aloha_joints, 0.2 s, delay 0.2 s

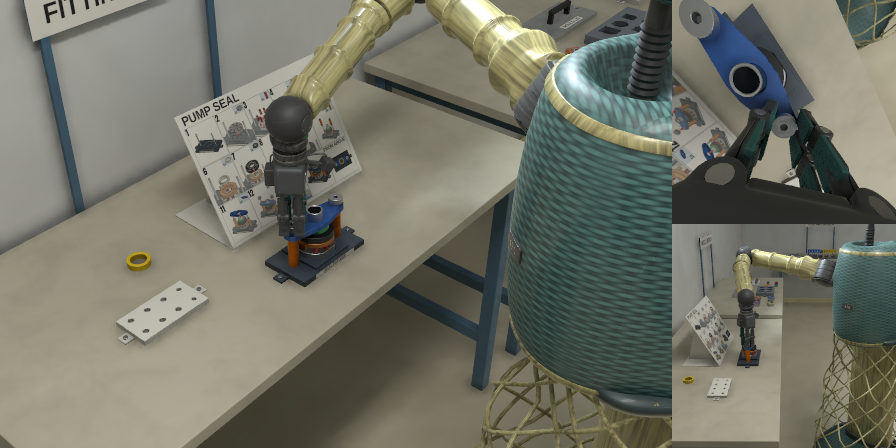R joints 120 75 46 131 86 74 63, 522 -370 121, 0 0 -100, 16 99 0, 27. Torso joints 730. Base. Camera 590 1017 1112, -9 -81 -58, -99 11 0
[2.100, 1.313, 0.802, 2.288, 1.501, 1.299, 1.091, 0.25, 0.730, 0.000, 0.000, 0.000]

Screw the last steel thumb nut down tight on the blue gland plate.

[2.102, 1.313, 0.801, 2.287, 1.503, 1.299, 1.295, 0.21, 0.731, 0.000, 0.000, 0.000]
